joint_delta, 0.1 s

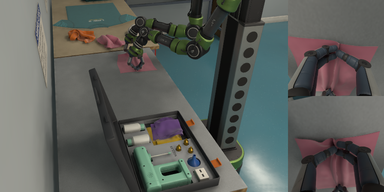R joints 26 -7 108 17 -66 153, 451 -367 14, -2 0 -100, -100 1 2, 0, tips 0 -6 137, 12 10 141, -12 4 141. L joints -51 18 78 -31 -71 -126, 459 -165 13, -2 0 -100, 100 -1 -2, 0, tips 0 8 138, 12 -4 141, -12 -4 141. Torso joints 647. Base. Camera 757 1422 884, -18 -81 -56, -98 21 0

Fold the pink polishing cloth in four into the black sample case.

R501500498501502499500t500509498i500491498m500488497 L500501499500500500500t500490497i500511497m500510498 B500500500
